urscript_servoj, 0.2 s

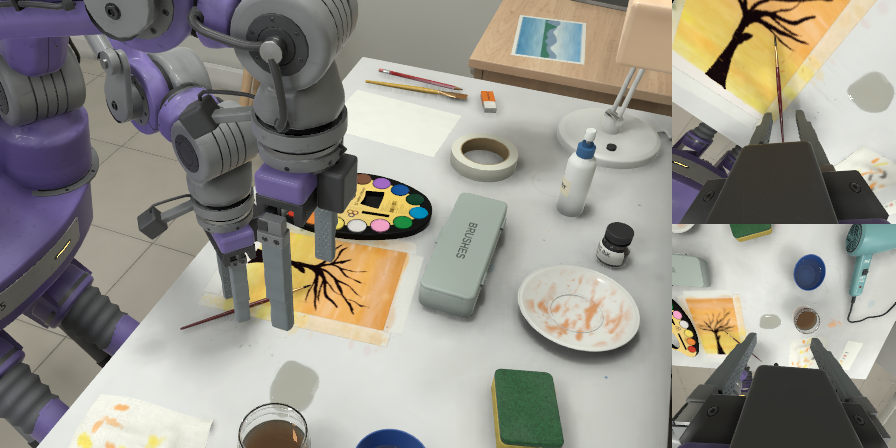R joints -4 23 68 -1 79 5, 523 -136 983, 0 0 -100, 0 -100 0, 80. L joints -25 11 115 -5 80 75, 368 -15 776, 0 0 -100, 76 -65 0, 34. Torso joints 180. Camera 712 -529 1416, -29 71 -65, 92 38 1
servoj([-0.0776, 0.3943, 1.1871, -0.0149, 1.3802, 0.0794]) # right
rq_move(0) # right
servoj([-0.4365, 0.1904, 2.0080, -0.0818, 1.3928, 1.3035]) # left
rq_move(147) # left
set_torso([0.180])

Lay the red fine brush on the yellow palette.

servoj([-0.4332, 0.1920, 2.0108, -0.0815, 1.3925, 1.3004]) # left
rq_move(163) # left
